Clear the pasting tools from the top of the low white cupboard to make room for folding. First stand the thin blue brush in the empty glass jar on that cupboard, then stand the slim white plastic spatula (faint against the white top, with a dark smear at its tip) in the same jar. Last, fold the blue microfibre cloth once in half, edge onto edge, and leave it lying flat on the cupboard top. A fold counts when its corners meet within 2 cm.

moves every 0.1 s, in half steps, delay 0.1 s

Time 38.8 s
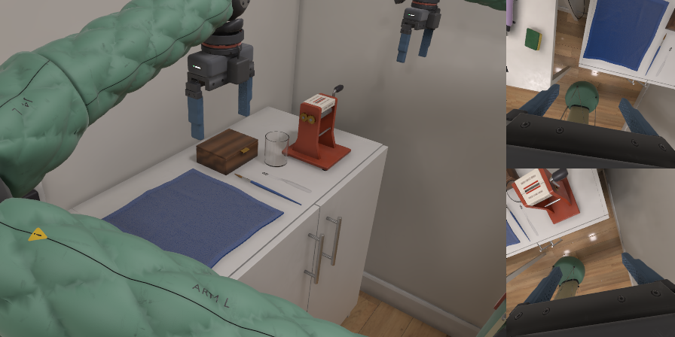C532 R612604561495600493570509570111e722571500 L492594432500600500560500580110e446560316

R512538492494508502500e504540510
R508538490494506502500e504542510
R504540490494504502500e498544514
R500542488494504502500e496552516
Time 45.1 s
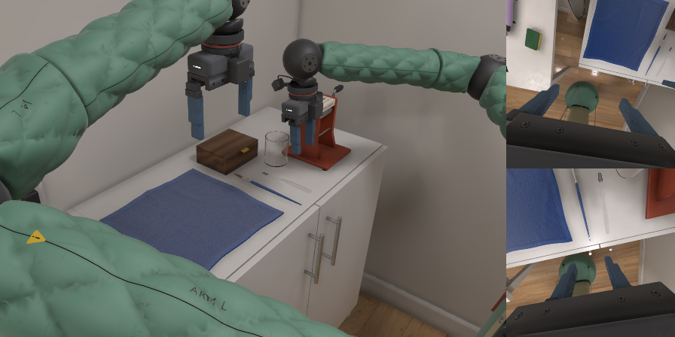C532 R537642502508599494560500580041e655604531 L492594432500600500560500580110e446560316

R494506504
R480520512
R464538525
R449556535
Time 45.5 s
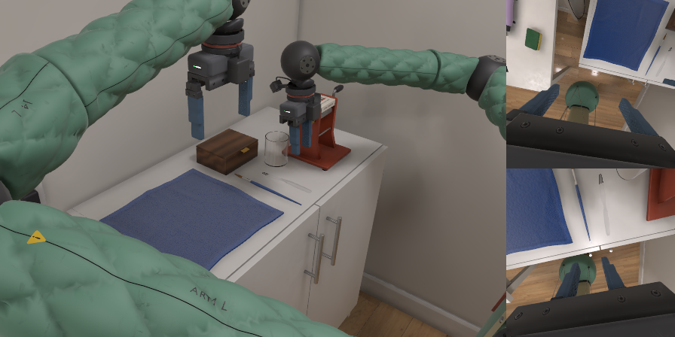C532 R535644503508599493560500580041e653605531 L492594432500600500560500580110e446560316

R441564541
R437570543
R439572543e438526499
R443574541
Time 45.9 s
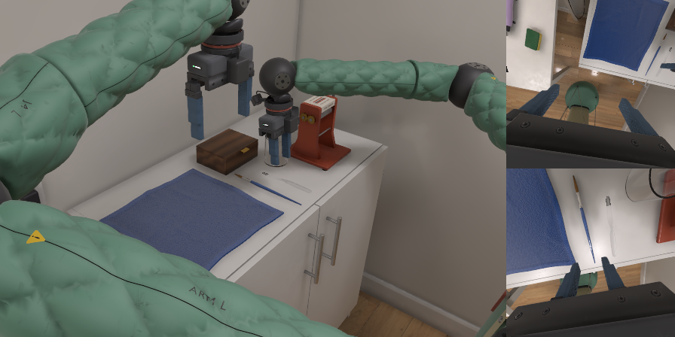C532 R523658512509599493560500580041e643611531 L492594432500600500560500580110e446560316

R457572531
R474576516
R490564508
R498544502
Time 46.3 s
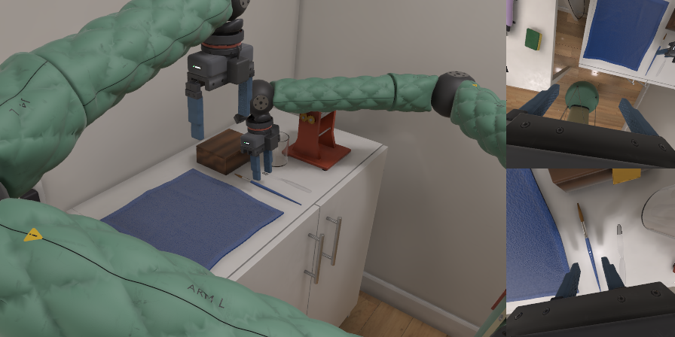C532 R513675519509599493560500580041e635617531 L492594432500600500560500580110e446559316

R500528498
R500512496e484506498
R500504496
hold
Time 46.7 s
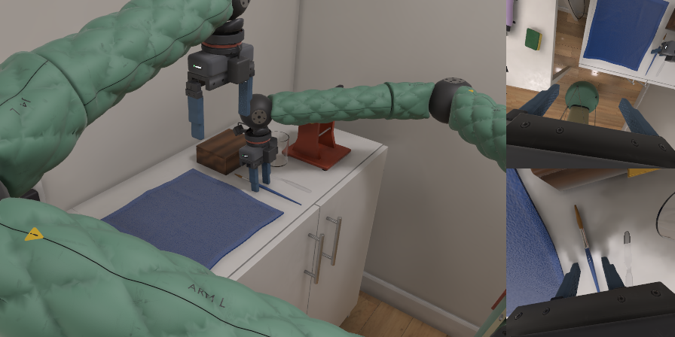C532 R513683520508599493560500580041e635619531 L492594432500600500560500580110e446559316

hold
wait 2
R502498498500502500460
hold
R502498498500500500500
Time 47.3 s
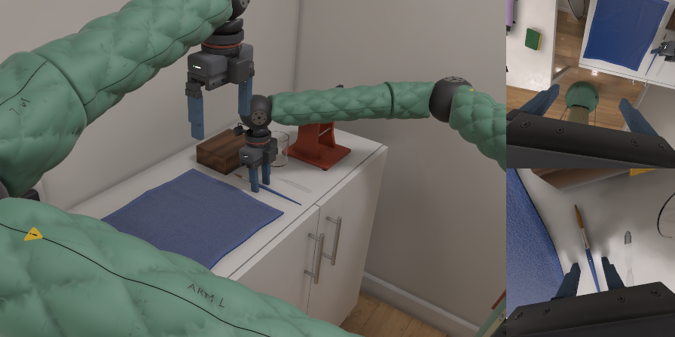C532 R513683520508599494561500580040e635619531 L492594432500600500560500580110e446559316

hold
hold
hold
R500494498
R498476498504504504500
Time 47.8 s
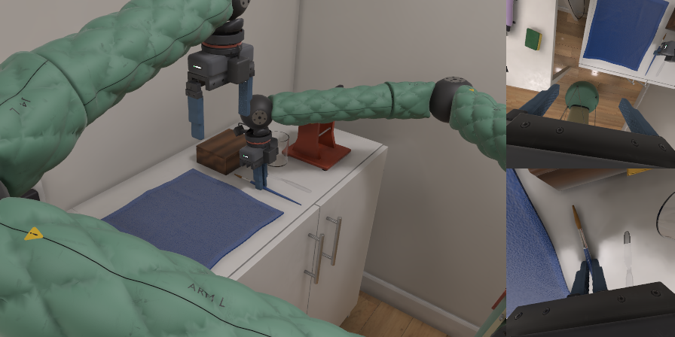C532 R513683520508599494561500580008e635619531 L492594432500600500560500580110e446559316

R498452500508508510500
R498424504514512516500
R498406510518516520500e518472502
R500406518518518520500e518468502
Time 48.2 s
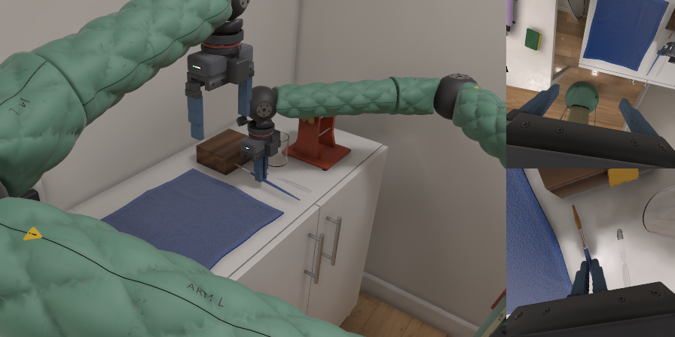C532 R512674521501600499565500576008e638616531 L492594432500600500560500580110e446559316

R503412528520518520500e524470502
R505418538522520520500e524478502
R505420542522520520500e522478500
R507428544524520520500
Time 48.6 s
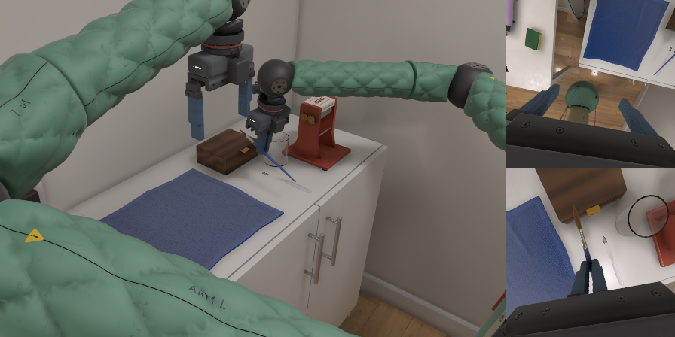C532 R513656527488598515575499566008e645609531 L492594432500600500560500580110e446560316

R509434542524518520500
R509438542524518518500
R511444544526518516500
R509456538524518514500
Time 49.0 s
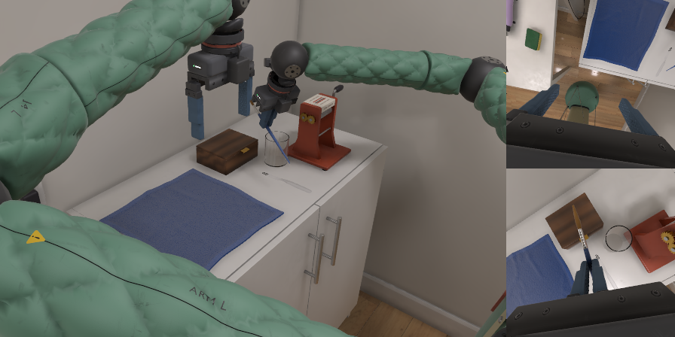C532 R514642537478591534584500555008e652605531 L492594432500600500560500580110e446560316

R509464536522516512500
R506474526516512510500
R506482516512508506500
R504490506
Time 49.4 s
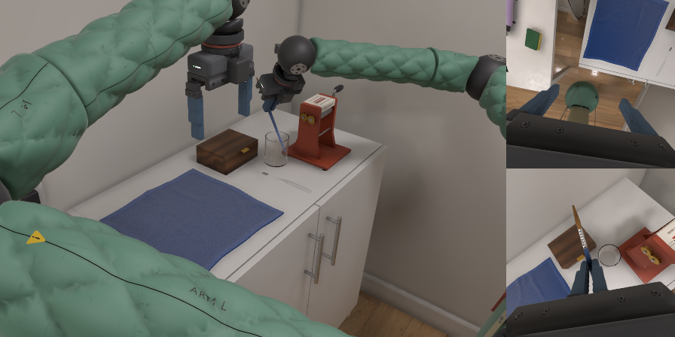C532 R516635545475583550589500545008e655604531 L492594432500600500560500580110e446560316

R500494500
hold
R500496496
R502496498502502502500
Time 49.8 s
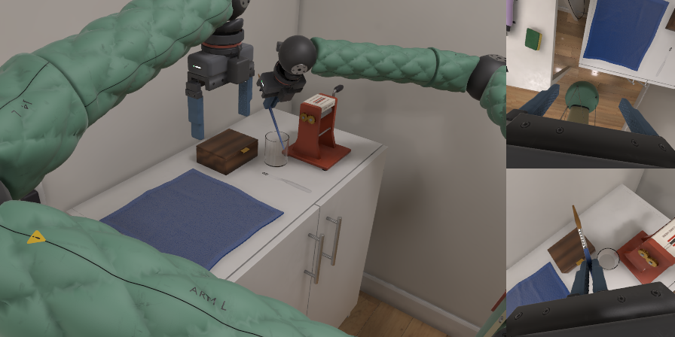C532 R516634546475581553590500543008e655604531 L492594432500600500560500580110e446560316

R504492506506504504500e492496500
R506486516512508506500
R509478528520512508500
R513476538526516510500
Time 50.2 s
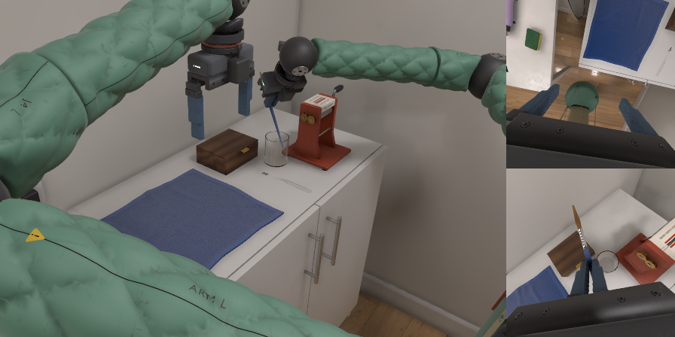C532 R517633548475578557591500541008e656603531 L492594432500600500560500580110e446560316

R515474544528520509500
R515474544530520509500
R515474542530520507500
R515480542530520507500
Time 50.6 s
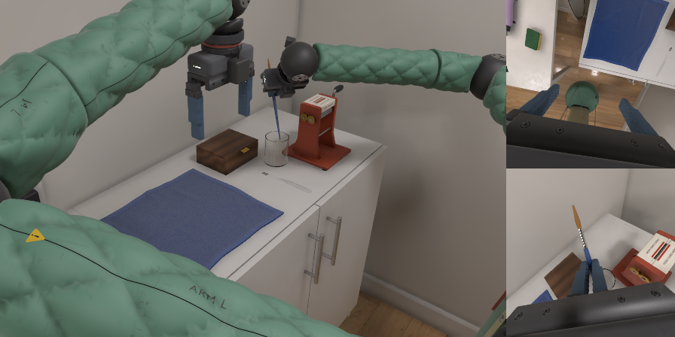C532 R520628557478563574596500528008e657604531 L492594432500600500560500580110e446560316

R515498540526518506500e484510502
R513524532520514504500e486514502
R508550516510510502500e484518500
R504566502498504500500e486526502
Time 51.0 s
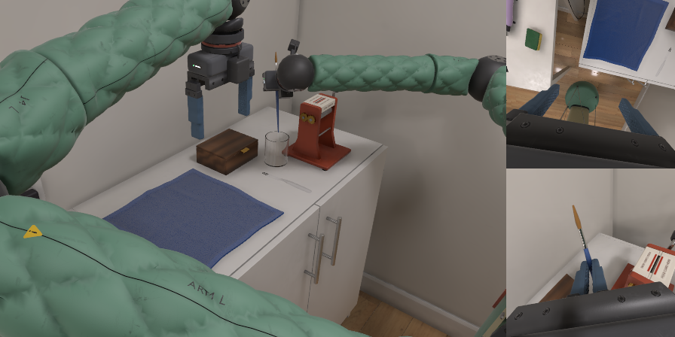C532 R523628566487548587599500515008e656605531 L492594432500600500560500580110e446559316

R500566496492500498500e486528502
R500558496490500498500e488516502
R502560496490500498500
R500546498490500500500
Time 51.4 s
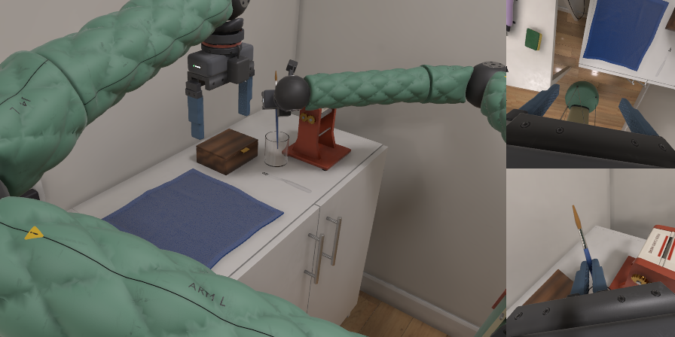C532 R523643566489551585599500514008e655609531 L492594432500600500560500580110e446560316

R500532498492500500500
R500520496
R500508496498500500500
hold
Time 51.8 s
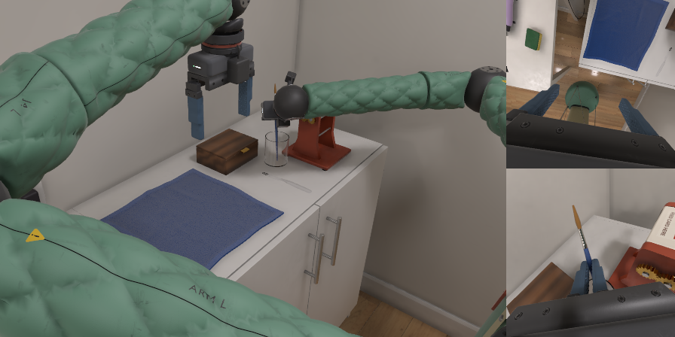C532 R523652567489556582599500513008e655612531 L492594432500600500560500580110e446560316

hold
R502496496500500500532
hold
R500496498
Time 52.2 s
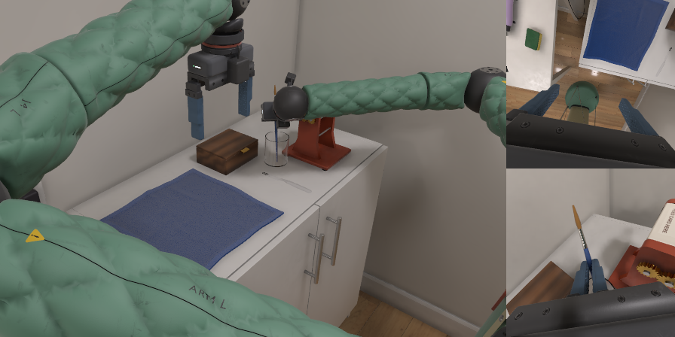C532 R523652567489556582599500513012e655612531 L492594432500600500560500580110e446560316

hold
hold
R502488486
R505476468
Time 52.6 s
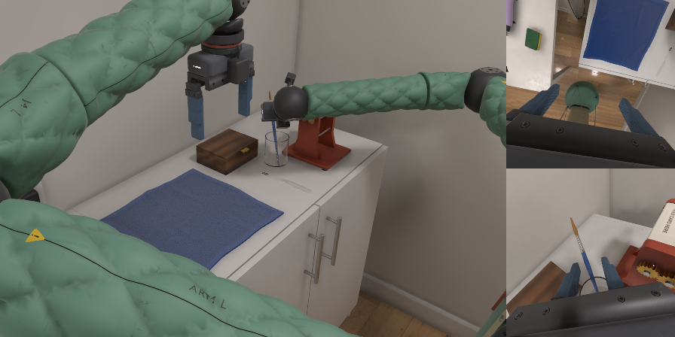C532 R523652567489556582599500513040e655612531 L492594432500600500560500580110e446560316

R509464444498494498500
R515458422492488496500e510484500
R516464418484480494500
R519476430480474492500
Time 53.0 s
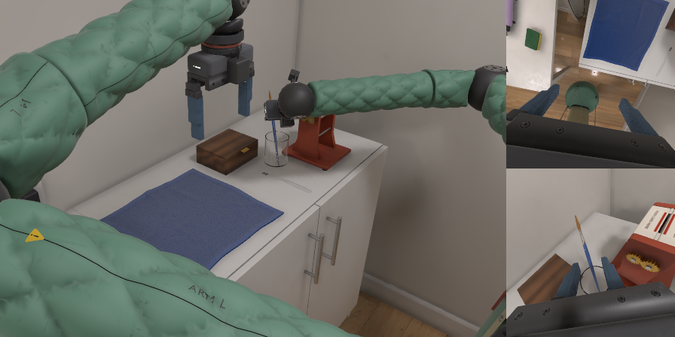C532 R525647556486558580598499518040e658610531 L492594432500600500560500580110e446560316

R517494444478472492500
R517500452476472490500
R515504456478470490500
R515506456478470490500
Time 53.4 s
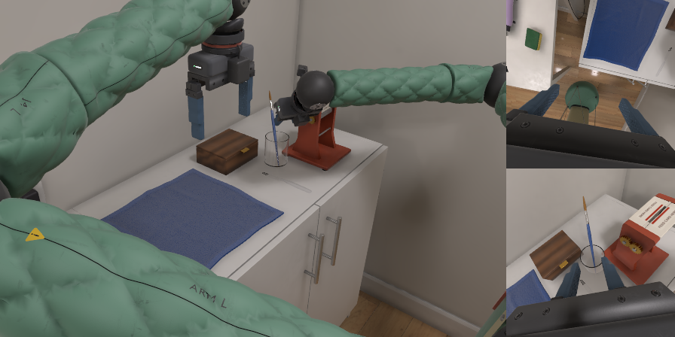C532 R528644543475571566593498537040e666608530 L492594432500600500560500580110e446560316

R517510454478472490500
R519514454478470488500e522498494
R519522456480470486500e518498496
R519526456482470484500
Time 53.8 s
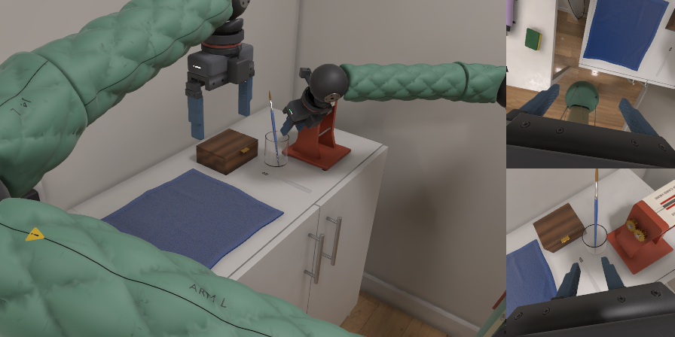C532 R532647534469582547582499557040e674608528 L492594432500600500560500580110e446559316

R519534456482472484500
R519542456482472484500
R517554462484476486500
R513566470488480490500
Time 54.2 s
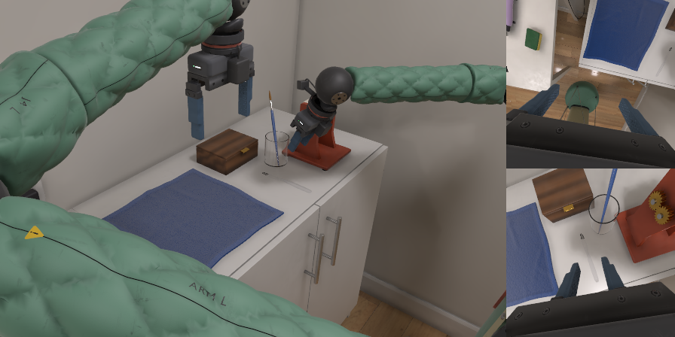C532 R536655525470591529568499573040e677609527 L492594432500600500560500580110e446559316

R510562482494488494500
R504548492
R502526496
hold
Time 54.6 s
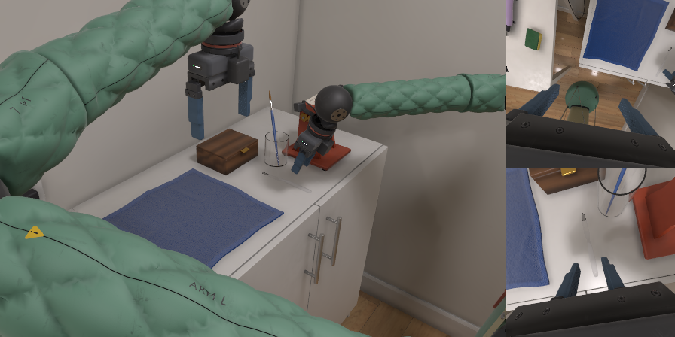C532 R538668521473594521560500580040e678612527 L492594432500600500560500580110e446559316

hold
hold
hold
R500510498e486502502
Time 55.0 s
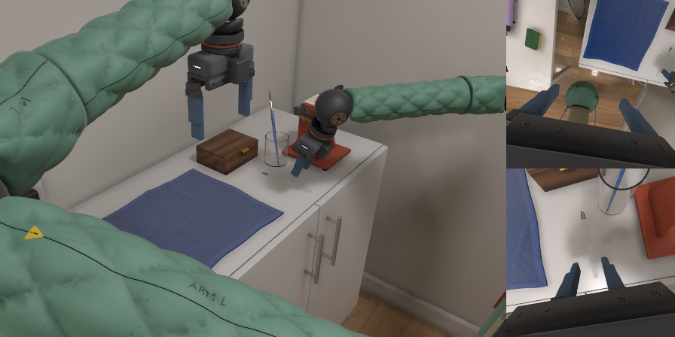C532 R538670521473594521561500580040e678613527 L492594432500600500560500580110e446559316

R500524498e488504504
R500538498e486512502
R502542498e488516502
R500534498
